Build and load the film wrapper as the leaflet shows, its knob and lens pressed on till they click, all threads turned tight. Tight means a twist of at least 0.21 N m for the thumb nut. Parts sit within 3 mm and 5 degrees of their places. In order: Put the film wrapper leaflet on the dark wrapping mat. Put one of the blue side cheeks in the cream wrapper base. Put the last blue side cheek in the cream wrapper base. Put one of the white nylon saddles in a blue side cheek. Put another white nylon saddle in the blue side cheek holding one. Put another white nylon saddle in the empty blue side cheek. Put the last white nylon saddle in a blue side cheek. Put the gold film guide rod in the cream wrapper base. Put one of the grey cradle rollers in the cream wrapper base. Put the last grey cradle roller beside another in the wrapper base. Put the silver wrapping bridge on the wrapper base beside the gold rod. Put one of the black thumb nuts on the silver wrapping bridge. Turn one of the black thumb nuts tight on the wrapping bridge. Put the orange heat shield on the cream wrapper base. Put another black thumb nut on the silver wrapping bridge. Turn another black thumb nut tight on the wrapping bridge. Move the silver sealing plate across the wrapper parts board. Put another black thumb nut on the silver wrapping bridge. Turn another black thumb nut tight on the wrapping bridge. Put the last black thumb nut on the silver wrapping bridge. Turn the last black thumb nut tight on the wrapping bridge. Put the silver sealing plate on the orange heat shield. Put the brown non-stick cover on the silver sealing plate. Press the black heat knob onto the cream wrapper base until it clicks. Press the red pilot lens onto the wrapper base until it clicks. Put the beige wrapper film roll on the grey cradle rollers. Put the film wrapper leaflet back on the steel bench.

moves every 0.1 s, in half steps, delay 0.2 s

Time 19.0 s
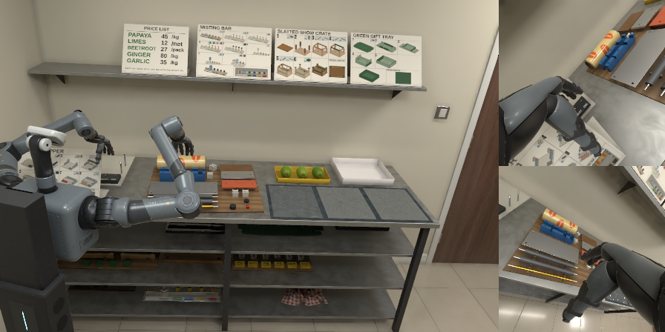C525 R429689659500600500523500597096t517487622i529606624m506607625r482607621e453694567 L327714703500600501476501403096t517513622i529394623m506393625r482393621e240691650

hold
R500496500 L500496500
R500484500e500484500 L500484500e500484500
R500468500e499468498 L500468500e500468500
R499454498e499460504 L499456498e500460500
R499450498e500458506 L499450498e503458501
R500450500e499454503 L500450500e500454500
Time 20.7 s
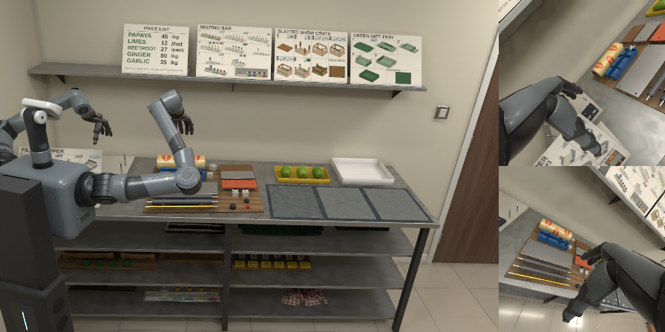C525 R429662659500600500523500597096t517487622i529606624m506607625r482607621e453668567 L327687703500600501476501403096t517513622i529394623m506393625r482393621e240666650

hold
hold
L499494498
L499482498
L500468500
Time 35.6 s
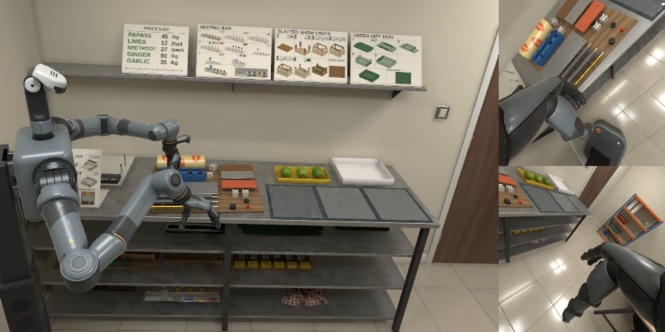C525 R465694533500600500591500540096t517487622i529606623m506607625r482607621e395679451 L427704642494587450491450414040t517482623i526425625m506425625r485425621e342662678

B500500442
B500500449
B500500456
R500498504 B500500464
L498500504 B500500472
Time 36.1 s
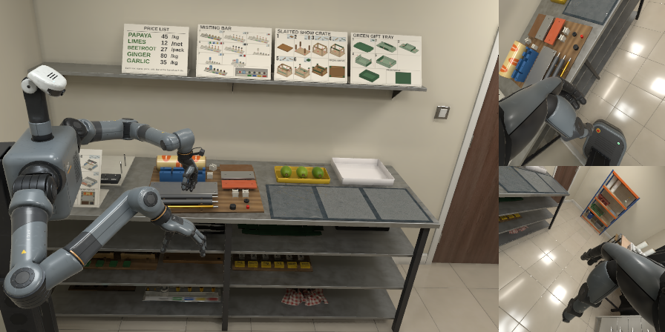C525 R456694500500600500598500518096t517487622i529606623m506607625r482607621e370679437 L445704615483587453471450418040t517482623i526425625m506425625r485425621e371662670

B500500480
R500500502 B500500487
R502500502 L500500502500498500500 B501500495
B507500500
B518500501
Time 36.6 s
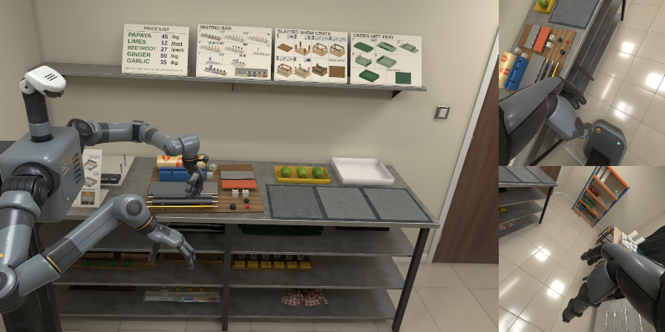C525 R451694487500600500600500508096t517487622i529606623m506607625r482607621e359679433 L451704603478587455463450422040t517482623i526425625m506425625r485425621e382662664

B531500501
R512506502500498502500 B542500500
B550500500
R508504500 B557500500
B561500500
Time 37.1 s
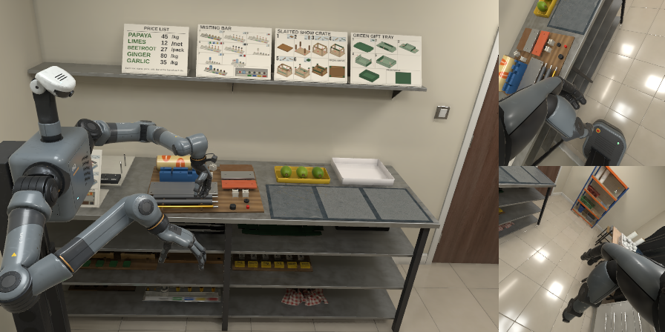C525 R462693489501600500600499509096t517487622i529606623m506607625r482607621e371679434 L462703604479587455464450421040t517482623i526425625m506425625r485425621e395662666

R498498500 B562500500
B560500500
B556500500
B549500500
B540500500
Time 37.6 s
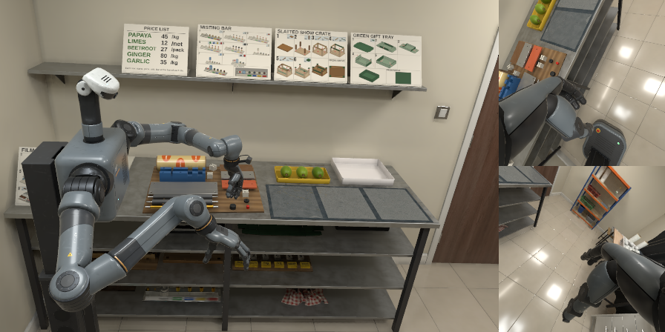C525 R495694491500600500600500509096t517487622i529606623m506607625r482607621e403678437 L495704607479587455464450421040t517482623i526425625m506425625r485425621e427662668

L492496500 B530500500
B518500500
B507500501
B501500510
B499500525
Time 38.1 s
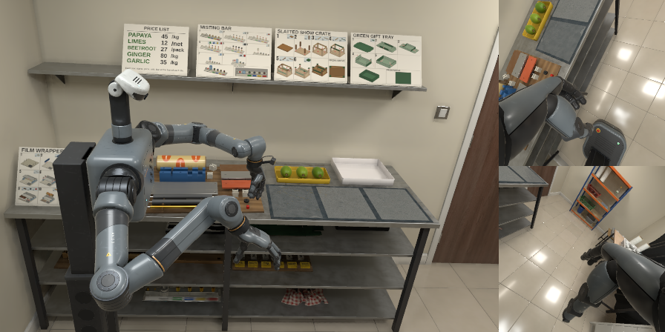C525 R516694493499600500600501509096t517487622i529606623m506607625r482607621e423678438 L516704609478587455464450421040t517482623i526425625m506425625r485425621e446662670

R498498504 L498500502 B499500542
L502502506 B500500554
L501504508 B500500563
R503500504 B500500570
L498498502 B500500573
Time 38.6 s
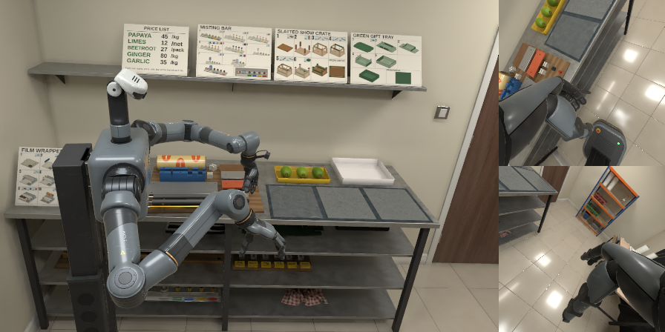C525 R521694507500600500598500520096t517487622i529606623m506607625r482607621e436678443 L508703622484587453473450418040t517482623i526425625m506425625r485425621e434662676

R496498499 B500500572
B500500567
B500500559
B500500549
B500500536
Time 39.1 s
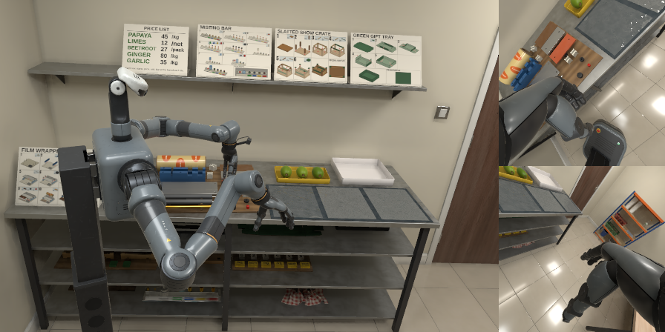C525 R529694545500600500590500545096t517487622i529606623m506607625r482607621e464678460 L487704653497587450495450414040t517482623i526425625m506425625r485425621e401662684

R500500496 L500500496 B500500520
R499500493
L503498495
hold
hold
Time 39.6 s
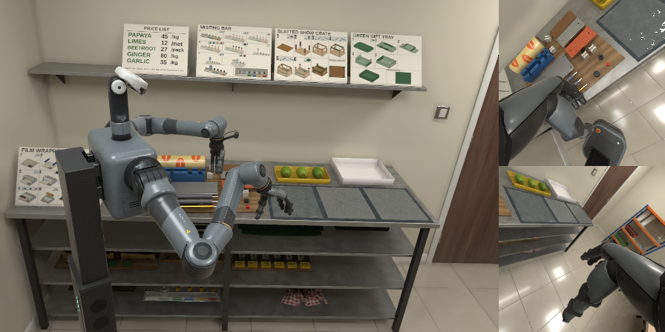C525 R530694561500600500584500555096t517487622i529606623m506607625r482607621e475678470 L475704664503587450505450414040t517482623i526425625m506425625r485425621e386662685

hold
hold
hold
hold
hold
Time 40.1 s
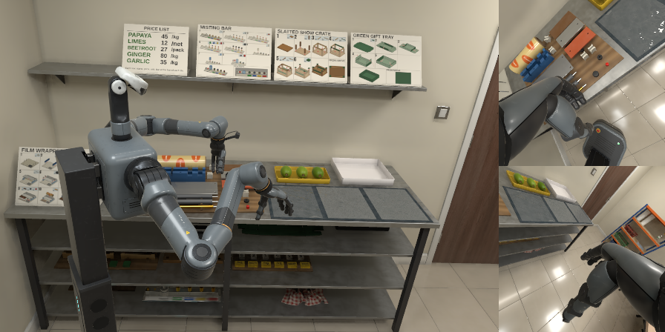C525 R530694561500600500584500554096t517487622i529606623m506607625r482607621e474678469 L476704663502587450505450414040t517482623i526425625m506425625r485425621e387662685

E504500
E522502
E551505
E584509
E614512
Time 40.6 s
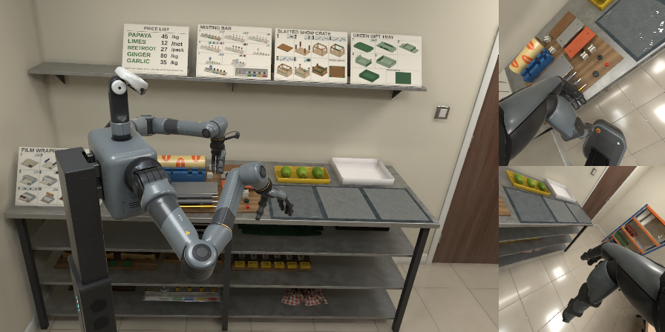C525 R530694560500600500584500554096t517487622i529606623m506607625r482607621e474678469 L476704663502587450505450413040t517482623i526425625m506425625r485425621e387662685

E635514
E646515
E646515
E634514
E612512
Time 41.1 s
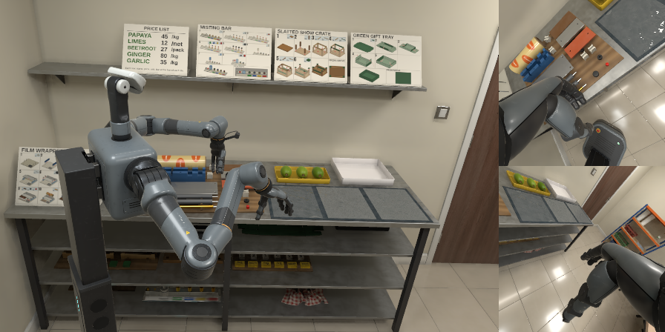C525 R530694560500600500584500554096t517487622i529606623m506607625r482607621e474678469 L476704663502587450505450413040t517482623i526425625m506425625r485425621e387662685

E580508
E546505
hold
hold
hold
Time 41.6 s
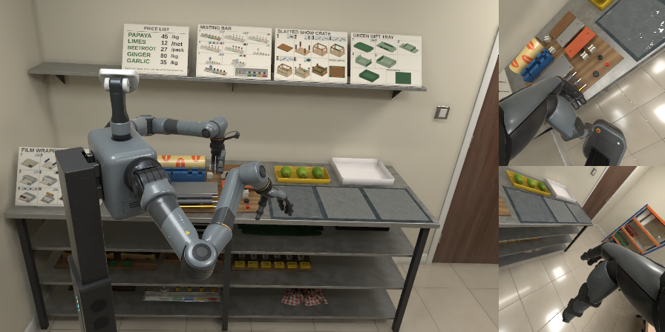C525 R530694560500600500584500554096t517487622i529606623m506607625r482607621e474678469 L476704663502587450505450413040t517482623i526425625m506425625r485425621e387662685

hold
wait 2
L494500515
L488500537
L479498560
L472498577
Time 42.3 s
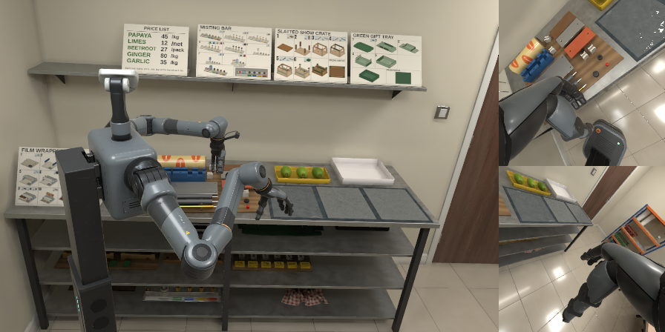C525 R530694560500600500584500554096t517487622i529606623m506607625r482607621e474678469 L476704664502587450505450413040t517482623i526425625m506425625r485425621e386662685

L468498592
L465498602
L460498603
L457498601
L453498598
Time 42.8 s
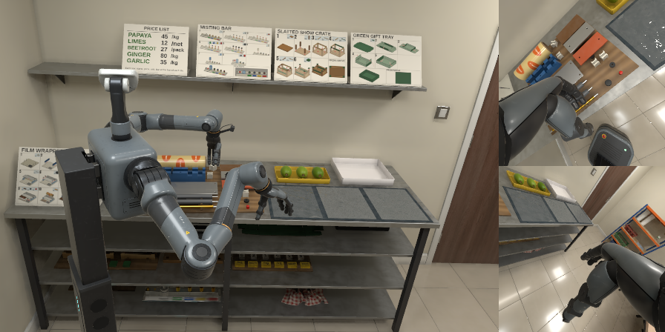C525 R530694560500600500584500554096t517487622i529606623m506607625r482607621e474678469 L468703686502587450505450414040t517482623i526425625m506425625r485425621e377658687

L449498596e469476502
L444498593
L440496592
L436498590
L431498585
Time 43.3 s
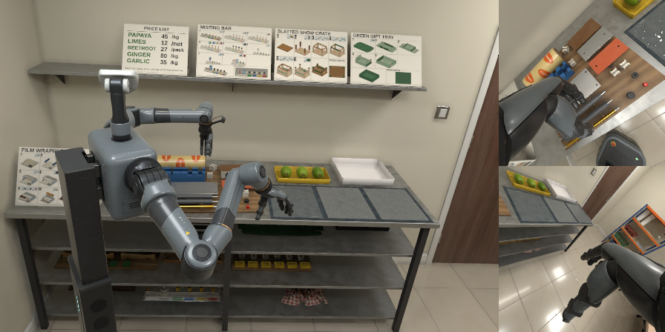C525 R530694561500600500584500554096t517487622i529606623m506607625r482607621e474679469 L456703713502587450505450414040t517482623i526425625m506425625r485425621e367653687

L425498580
L422496575
L419498571
L413498568
L410498561
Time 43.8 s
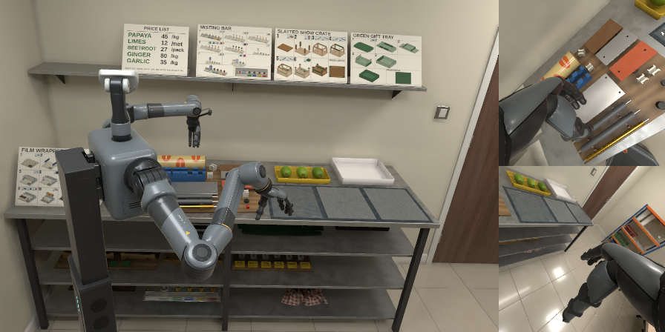C525 R530694561500600500584500554096t517487622i529606623m506607625r482607621e474679469 L437702736502587450505450414040t517482623i526425625m506425625r485425621e360650686

L407498557
L403498552e475478492
L402496546
L399496540
L396498533
